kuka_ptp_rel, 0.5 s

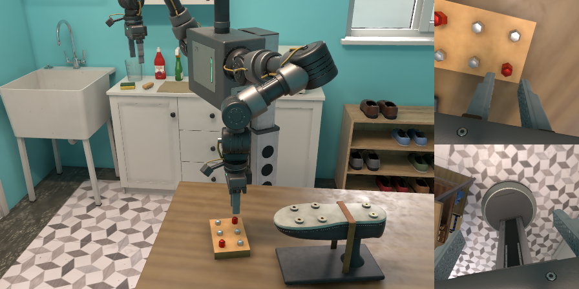R joints 159 7 -123 113 -40 54 -159, 382 -64 398, 0 0 -100, 0 -100 0, 110. L joints -1 106 -24 117 -61 4 94, 303 584 83, 0 0 -100, -35 -94 0, 30. Torso joints 740. Camera 765 1437 726, -39 -82 -42, -90 44 -1

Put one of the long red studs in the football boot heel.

L: PTP_REL {A1 -2.38, A2 -3.01, A3 1.15, A4 -1.43, A5 -0.12, A6 -2.58, A7 -1.06}
